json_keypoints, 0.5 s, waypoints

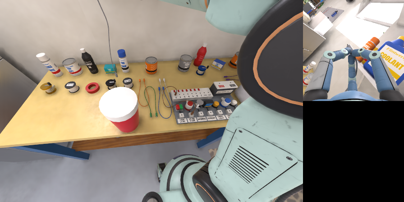R 536 403 720, 46 80 39, 75 -59 31, 4, tips 0 -15 147, 6 0 140, -9 -1 141. Base. Head -5 55. Camera 41 204 639, 57 -5 -82, -9 -100 0
{"arm": {"points": [480.8, 307.6, 672.6, 527.0, 410.3, 715.8, 545.4, 396.0, 723.3], "thumb": [0.0, -15.2, 147.1], "index": [6.3, 0.1, 140.3], "middle": [-9.2, -0.9, 141.0]}, "base": [0.0, 0.0, 0.000], "head": [-0.086, 0.958]}

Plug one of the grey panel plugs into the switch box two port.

{"arm": {"points": [484.3, 371.1, 619.9, 522.5, 479.5, 656.5, 541.9, 468.0, 662.7], "thumb": [0.0, -9.9, 145.0], "index": [-9.6, -5.3, 128.2], "middle": [7.3, -3.9, 130.3]}, "base": [0.0, 0.2, 0.000]}
